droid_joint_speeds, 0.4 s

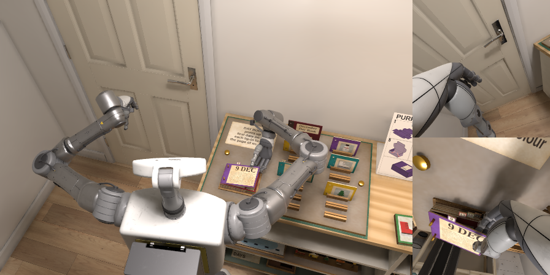R joints 66 49 -74 79 122 -104 73, 515 -216 90, -91 40 -10, 1 -22 -97, 16, tips 16 34 135, 25 67 135, 7 67 135, -11 68 131. L joints 39 69 -19 131 60 -94 55, 585 336 290, 0 0 -100, -100 0 0, 104, tips 9 10 133, 25 -112 135, 7 -113 135, -11 -113 131. Torso joints 716. Base. Camera -467 -243 1523, 61 14 -78, 15 -99 -6

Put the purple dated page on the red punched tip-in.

[0.02, -0.02, 0.01, -0.08, 0.00, -0.04, -0.03, 0.83, 0.000, 0.000, 0.000, 0.000, 0.000, 0.000, 0.000, 0.000, 0.000, 0.000, 0.000, 0.000, 0.00, 0.00, 0.00, 0.00, 0.00, 0.00, 0.00, 0.00, 0.000, 0.000, 0.000, 0.000, 0.000, 0.000, 0.000, 0.000, 0.000, 0.000, 0.000, 0.000, 0.000, 0.000, 0.000, 0.000]
